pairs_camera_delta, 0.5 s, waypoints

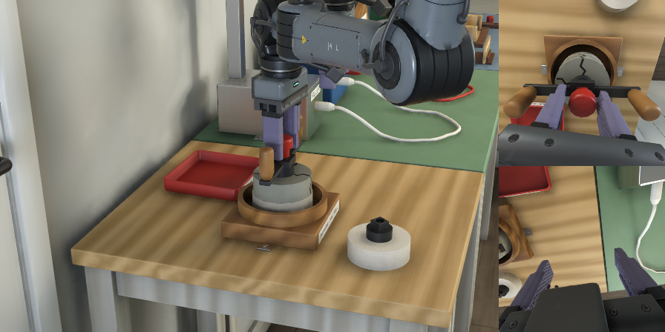R 157 -171 1530, 3 92 40, 34 -38 86, 94. L 53 -33 1343, 2 92 40, -48 36 -80, 46. Base. Camera 647, -3 -92 -40

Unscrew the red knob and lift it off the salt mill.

R: position x=+0 y=+0 z=+0 | L: position x=+0 y=-1 z=+0 rotation rx=+1.5 ry=+58.4 rz=+25.5
